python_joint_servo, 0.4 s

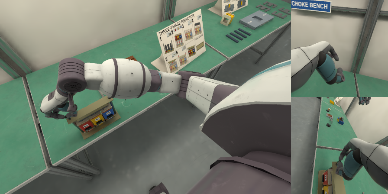R joints 54 28 -56 118 46 -76 9, 541 80 948, 0 0 -100, 50 87 0, 0, tips 24 43 133, 28 72 136, 9 55 79. L joints 100 83 -98 103 36 -14 99, 758 480 1144, 52 -52 -67, -84 -43 -32, 18, tips 24 -31 134, 25 -86 135, 8 -54 93. Torso joints 535. Base. Camera 128 -41 1500, 45 -32 -83, -58 -82 0
right.servo_j([0.943, 0.490, -0.976, 2.065, 0.811, -1.318, 0.154])
right.gripper.move(0.000)
right.move_thumb(0.024, 0.043, 0.133)
right.move_index(0.028, 0.072, 0.136)
right.move_middle(0.009, 0.055, 0.079)
left.servo_j([1.739, 1.446, -1.704, 1.804, 0.629, -0.242, 1.730])
left.gripper.move(0.018)
left.move_thumb(0.024, -0.031, 0.134)
left.move_index(0.025, -0.086, 0.135)
left.move_middle(0.008, -0.054, 0.093)
torso.move(0.535)
base.move(0.000, 0.000, 0.000)

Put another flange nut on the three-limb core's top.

right.servo_j([0.939, 0.493, -0.975, 2.064, 0.811, -1.312, 0.153])
right.move_thumb(0.025, 0.048, 0.131)
right.move_index(0.028, 0.066, 0.133)
left.servo_j([1.738, 1.446, -1.704, 1.804, 0.627, -0.242, 1.731])
